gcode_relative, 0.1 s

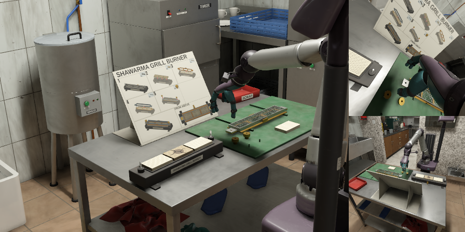R 565 -87 123, 1 0 -100, 100 9 1, 73, tips 15 3 124, 24 91 125, 6 91 125, -10 40 67, -22 39 60. Base. Camera -659 1035 751, 75 -55 -36, -60 -80 -5

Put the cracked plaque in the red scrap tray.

G91 G1 X-3.9 Y22.8 Z-0.2 A0.0 B0.0 C0.0 S73.4
